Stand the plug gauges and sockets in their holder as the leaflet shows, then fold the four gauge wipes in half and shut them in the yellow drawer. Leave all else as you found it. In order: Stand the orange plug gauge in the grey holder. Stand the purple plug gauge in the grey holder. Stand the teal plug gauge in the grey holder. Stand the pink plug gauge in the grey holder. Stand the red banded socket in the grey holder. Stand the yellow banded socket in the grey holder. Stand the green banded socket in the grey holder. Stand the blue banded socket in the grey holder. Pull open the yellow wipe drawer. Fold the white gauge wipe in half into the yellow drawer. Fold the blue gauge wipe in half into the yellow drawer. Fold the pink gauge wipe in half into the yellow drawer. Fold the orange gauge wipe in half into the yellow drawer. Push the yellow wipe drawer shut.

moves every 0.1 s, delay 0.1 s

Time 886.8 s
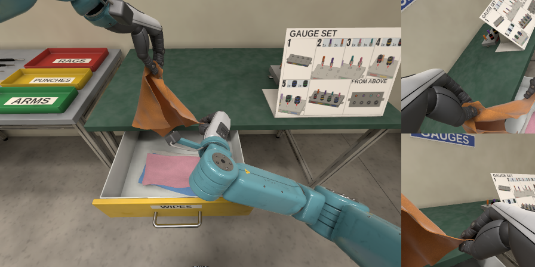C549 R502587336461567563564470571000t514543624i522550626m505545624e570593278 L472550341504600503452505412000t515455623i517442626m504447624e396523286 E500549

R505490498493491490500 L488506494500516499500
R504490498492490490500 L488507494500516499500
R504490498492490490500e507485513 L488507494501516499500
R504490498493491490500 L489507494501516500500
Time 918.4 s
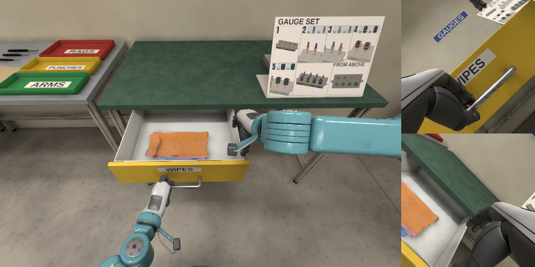C549 R529596330498599516490483598082t516499625i521595626m504595626e605553287 L473643314508575565491566425000t516463624i523448626m504449623e415608215 E500549

L501498505
L501498510
L500497514
L500496519t502475489i497514493
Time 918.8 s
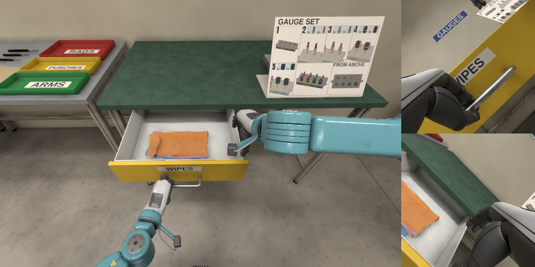C549 R529596330498599517490483598082t516499625i521595626m504595626e605553287 L473644317508575565491566425000t516463624i522451624m504452622e415609217 E500549

L500496522e500502519
L500496525
L500496527
L500496529
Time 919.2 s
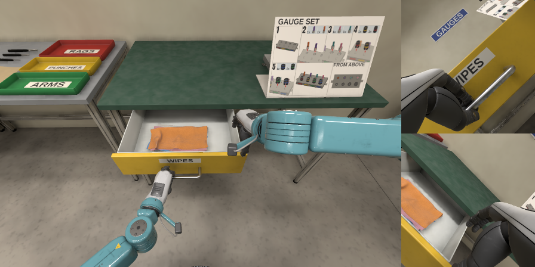C549 R529596330498599517490483598082t516499625i521595626m504595626e605553287 L473644326508575565491566425000t515462624i521451624m504452622e417610224 E500549

L500496529
L500496528
L500496528
L500496528
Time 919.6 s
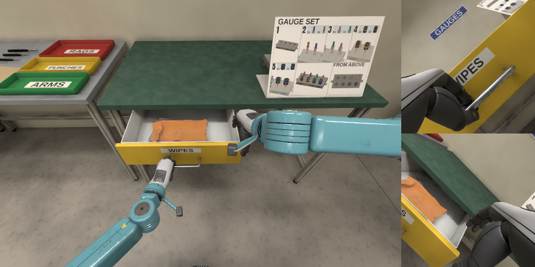C549 R529596330498599517490483598082t516499625i521595626m504595626e605553287 L473644337508575565491566425000t515462623i521451624m504452622e420610233 E500549

L500496528i499514494m500502499
L500496527e503497525
L500496527
L499496528
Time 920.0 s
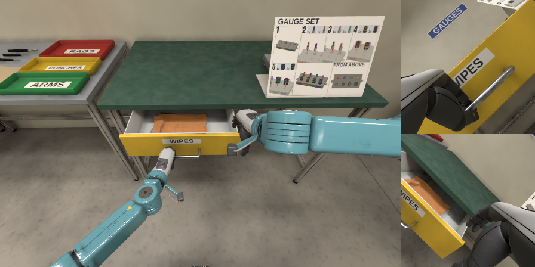C549 R529596330498599516490483598082t516499625i521595626m504595626e605553287 L473644348508575565491566425000t514462623i517450625m504453622e422610242 E500549

L499496528
L500496527
L500496527
L500496527
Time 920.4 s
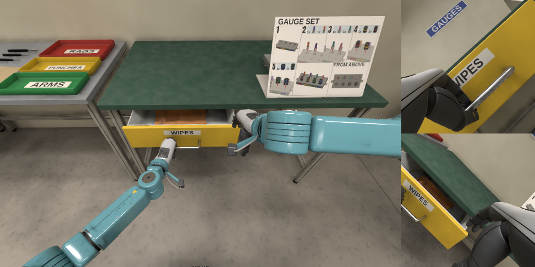C549 R529596330498599516490483598082t516499625i521595626m504595626e605553287 L473644359508575565491566425000t514462623i517451625m504453622e426608251 E500549

L500496526
L500496526
L500496526
L500496524
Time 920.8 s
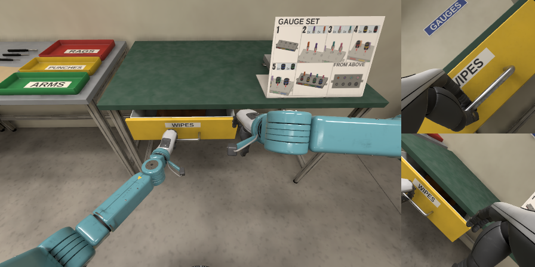C549 R529596330499599516490483598082t516499625i521595626m504595626e605553287 L472644370508575565491566425000t514462624i517451624m504453622e432605259 E500549

L500497521
L500497518t503476490
L500497515
L500497511
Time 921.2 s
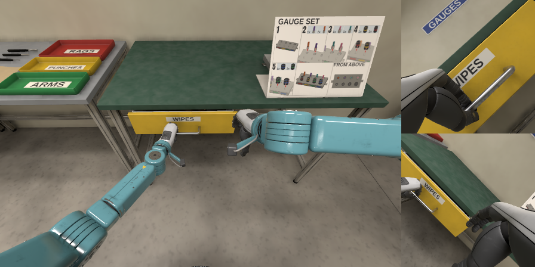C549 R529596330498599516490483598082t516499625i521595626m504595626e605553286 L472644378508575565491566425000t514462624i517451624m504453622e436602266 E500549

L500497508
hold
L501497502
hold
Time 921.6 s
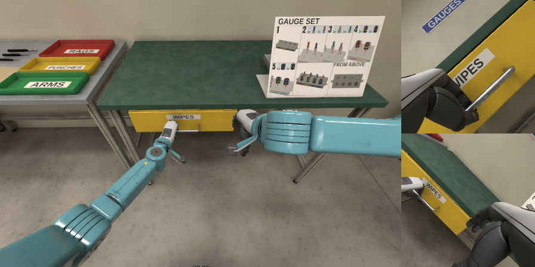C549 R529596330498599516490484598082t516499625i521595626m504595626e605553286 L472644380508575565491566425000t514463624i517451624m504453622e437601268 E500549

hold
hold
L500498502
L501498505
L501499506t502476490i502515493m501502498
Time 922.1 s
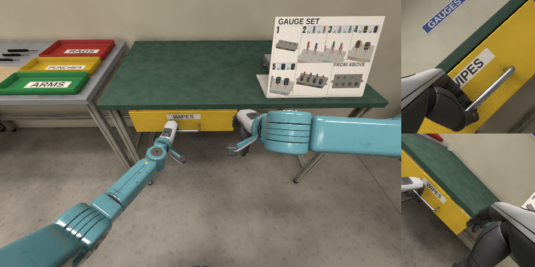C549 R529596330498599516490483598082t516499625i521595626m504595626e605553287 L472644381508575565491566425000t514463624i517451624m504453622e438601269 E500549

L501500506
L501500506i501514494
L501499505t501476490i499510495
L501499504
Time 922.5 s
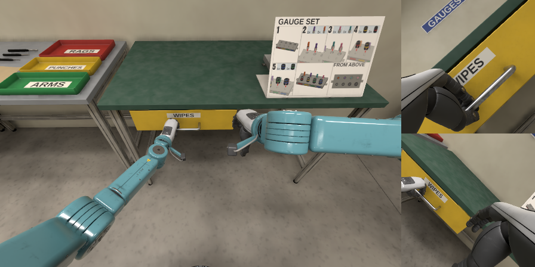C549 R529597330498599516490483598082t516499625i521595626m504595626e605553287 L472644384508575566491566426000t515462624i522451625m505453621e439599272 E500549

hold
L501499502t500476490i499510496m500499501
hold
hold
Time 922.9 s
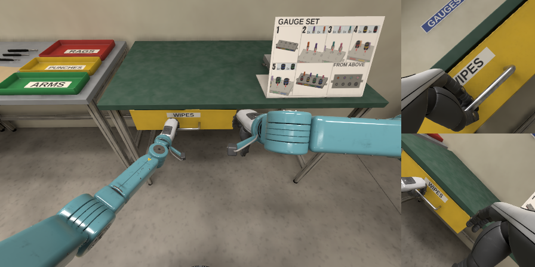C549 R529596330498599516490483598082t516499625i521595626m504595626e605553287 L472644384508575566491566426000t514462624i522452624m505453621e439598272 E500549

Li498509496
Lt501476490
L501499501t500487496i499505498
L501499500t501500500i501500500
L501499499t500501500i501499500m500499500
Lt500500499i501498500m500498500
L500502498t500498499i500497500m500497500
